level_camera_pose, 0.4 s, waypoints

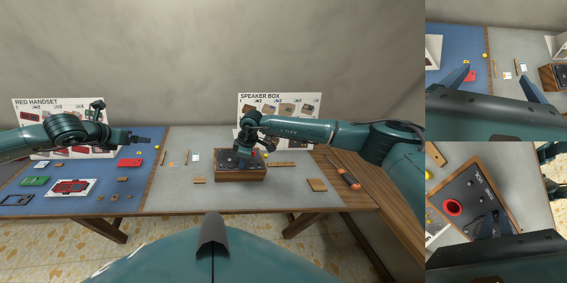R 121 469 370, -1 100 -1, -28 -1 -96, 15. L -297 352 397, 19 71 68, 97 -3 -25, 110. Base. Head 0 43. Camera 570, 0 68 73, 100 0 0
R530617342499600499472499404015 L426588349519571568597497475110 B500500500 E500500

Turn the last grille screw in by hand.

R530616342499600499522499402015
